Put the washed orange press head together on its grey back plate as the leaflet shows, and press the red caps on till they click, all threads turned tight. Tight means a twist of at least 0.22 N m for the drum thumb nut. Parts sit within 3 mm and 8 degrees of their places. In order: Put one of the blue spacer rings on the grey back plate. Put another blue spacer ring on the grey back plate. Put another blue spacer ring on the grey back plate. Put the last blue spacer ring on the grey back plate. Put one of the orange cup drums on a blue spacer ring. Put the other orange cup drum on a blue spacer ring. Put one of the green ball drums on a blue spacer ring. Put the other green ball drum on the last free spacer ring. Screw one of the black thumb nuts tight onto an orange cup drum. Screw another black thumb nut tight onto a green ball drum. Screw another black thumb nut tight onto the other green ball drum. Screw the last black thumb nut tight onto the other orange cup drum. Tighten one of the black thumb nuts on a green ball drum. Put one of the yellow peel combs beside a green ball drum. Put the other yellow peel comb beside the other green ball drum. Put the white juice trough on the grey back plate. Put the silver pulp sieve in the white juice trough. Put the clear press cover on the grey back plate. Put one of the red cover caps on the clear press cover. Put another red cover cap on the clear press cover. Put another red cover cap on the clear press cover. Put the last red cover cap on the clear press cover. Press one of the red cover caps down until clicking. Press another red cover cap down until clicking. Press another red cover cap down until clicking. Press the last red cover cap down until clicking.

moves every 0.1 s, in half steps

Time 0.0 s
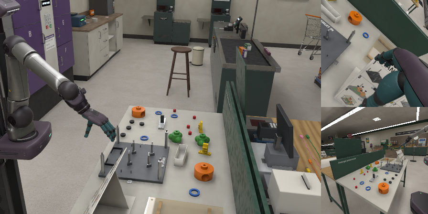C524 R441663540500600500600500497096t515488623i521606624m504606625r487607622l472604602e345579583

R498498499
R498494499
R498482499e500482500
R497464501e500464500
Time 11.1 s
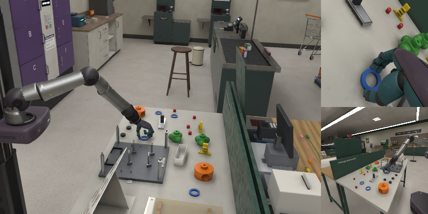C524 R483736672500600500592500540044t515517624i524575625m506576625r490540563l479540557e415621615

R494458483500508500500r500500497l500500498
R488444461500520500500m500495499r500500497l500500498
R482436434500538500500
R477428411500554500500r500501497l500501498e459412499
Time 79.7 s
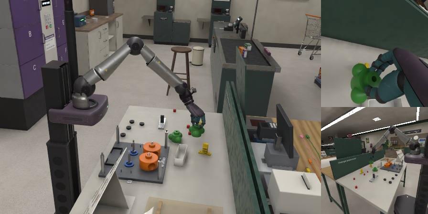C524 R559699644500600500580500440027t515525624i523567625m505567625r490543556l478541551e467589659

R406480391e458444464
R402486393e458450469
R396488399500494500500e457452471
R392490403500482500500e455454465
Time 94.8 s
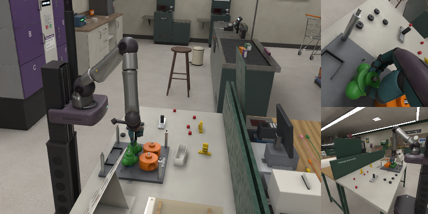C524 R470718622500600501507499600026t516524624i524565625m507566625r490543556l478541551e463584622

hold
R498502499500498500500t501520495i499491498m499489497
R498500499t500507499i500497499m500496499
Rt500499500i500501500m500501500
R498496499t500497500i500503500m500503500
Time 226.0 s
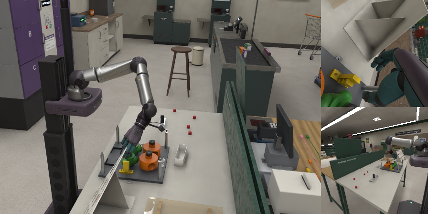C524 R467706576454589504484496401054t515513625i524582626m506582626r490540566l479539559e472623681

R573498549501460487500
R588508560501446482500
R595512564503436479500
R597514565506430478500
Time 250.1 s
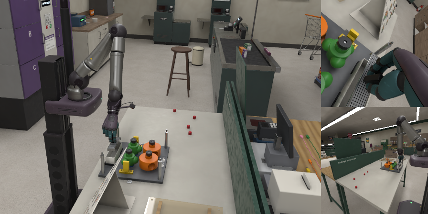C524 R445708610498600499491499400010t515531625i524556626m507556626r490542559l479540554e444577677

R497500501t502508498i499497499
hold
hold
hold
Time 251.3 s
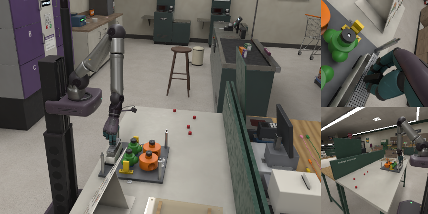C524 R444712610491599510492509401010t516531625i524557626m507556626r490542559l479540554e443576666

R497536498
R497552501
R497560501
R497556501e580626601
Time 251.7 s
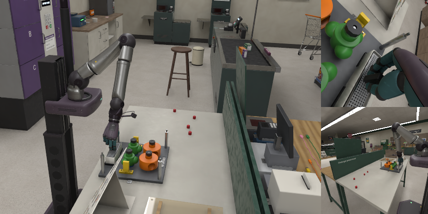C524 R444721610491599510492510401010t516531625i524557626m507556626r490542559l479540554e456590677

R498542499e552600574
R498528499e528564539
R497520498500500500500e518546529
R498512499e511528518
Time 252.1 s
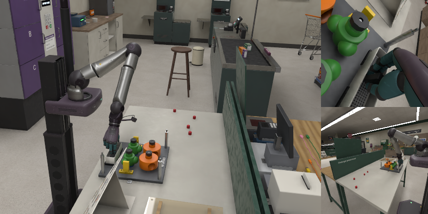C524 R444726610491599510492509401010t516531625i524557626m507556626r490542559l479540554e463604687

R498508499e507518508
R498504499e502508504
Re502504501
hold
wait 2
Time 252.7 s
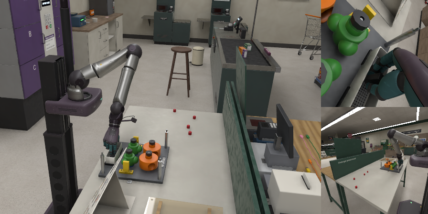C524 R444727610491599510492509401011t516530625i524557626m507556626r490542559l479540554e464607688

Rt500505499i500497499m500498499
R498500499t500501500i500499500m500499500
Rt500498500i500502500m500502500
Rt500497500i500504500m500504500
Rt500494500i500510500m500509500r500500501l500500501
R498496499t500484499i499516499m500519499r500500502l500500502
R498480499t500489499i500516499r500500503l500500503
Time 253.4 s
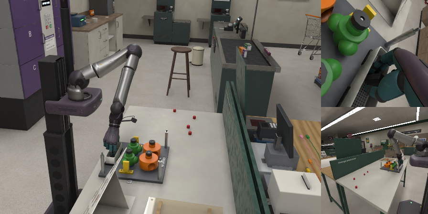C524 R444727610491599510492509401028t516523625i524566626m507566626r490542560l478540554e464606688

R498462499t500494500r500500503l500500503
R505446496i500504500
R513436494r500500502l500500502
R526428487498502496500r500500502
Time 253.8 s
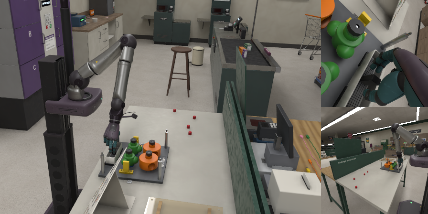C524 R445719610491599510491509401045t515517625i523576625m507577625r490542563l478540557e455587672

R549422479
R572422475495502497500r500499501l501499501
R599434469497504498500
R613450463497504498500r500499501e482492467
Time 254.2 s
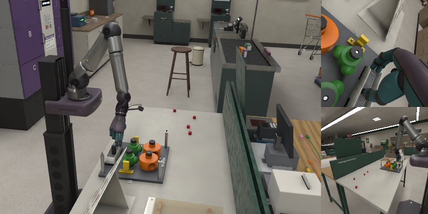C524 R454708606493599508491507401044t515517625i523576625m507577625r490542564l478540559e438572657

R622470459498504496500
R625484459496502495500r500499501
R627496460496502495500
R627504460494504494500
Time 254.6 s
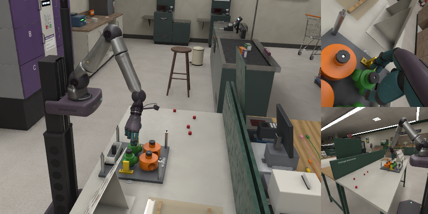C524 R478703599495600506488505401044t515517625i523576625m507577625r490540566l479539559e441576652

R627508460
R625510459494504494500e558562476
R625510459e559568478
R624510460494502494500
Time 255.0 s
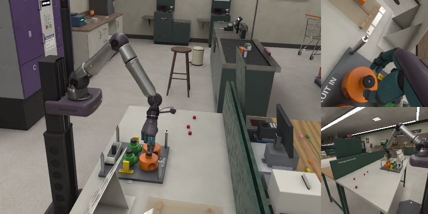C524 R497704592497600503486503401044t515517625i523576625m507577625r490540566l479539559e451586647

R623510462496502495500
R616510463496502495500
R601508465
R580506472498502496500
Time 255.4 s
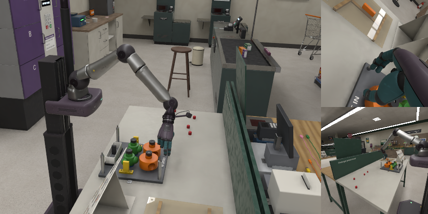C524 R520706585499600501485501401044t515517625i523576625m507577625r490540566l479539559e459599642

R548504484
hold
hold
R498498499
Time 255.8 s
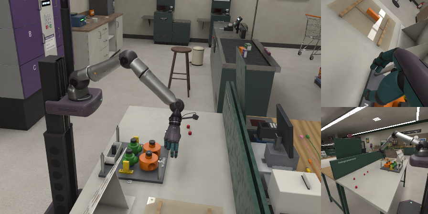C524 R526707582500600500484500401044t515517625i523576625m507577625r490540566l479539559e462604640

hold
hold
B501497500
B502490500
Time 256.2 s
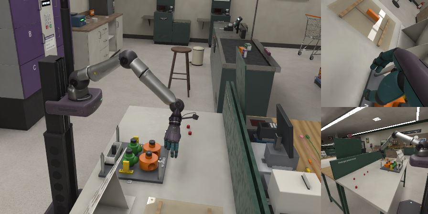C524 R527707582500600500484500401044t515517625i523576625m507577625r490540566l479539559e462604640

B504480500
B505469500
B507459500
B508451499
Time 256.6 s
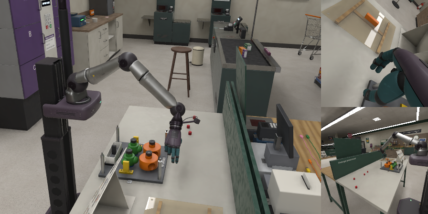C524 R527707568500600500484500401044t515517625i523576625m507577625r490540566l479539559e462604628

B510444499
B511438499
B512434500
B512432500
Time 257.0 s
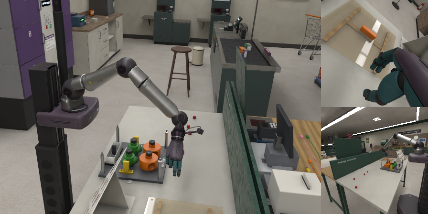C524 R528707545500600500484500401044t515517625i523576625m507577625r490540566l479539559e463604602

B512430500
B512431499
B512433499
B511437499
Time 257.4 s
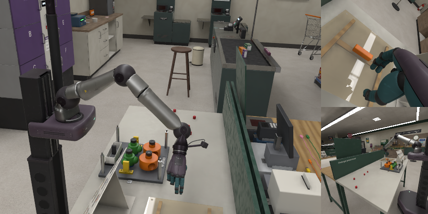C524 R529707511500600500484500401044t515517625i523576625m507577625r490540566l479539559e465604573

B510441500
B509448500
B508456500
B506465500
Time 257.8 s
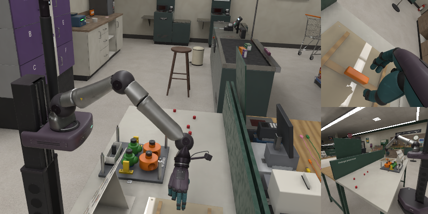C524 R530707490500600500484500401044t515517625i523576625m507577625r490540566l479539559e465604550

B504475500
B502485500
hold
hold
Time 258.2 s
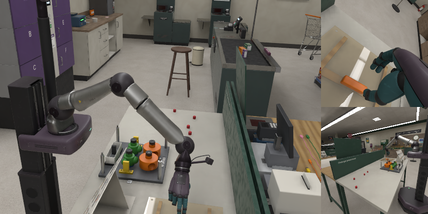C524 R530707485500600500484500401044t515517625i523576625m507577625r490540566l479539559e466604543

hold
hold
hold
hold
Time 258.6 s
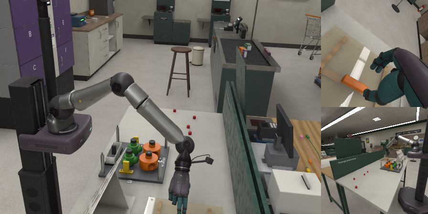C524 R530707485500600500484500401044t515517625i523576625m507577625r490540566l479539559e466604543

hold
hold
R498492499
hold
R501512498
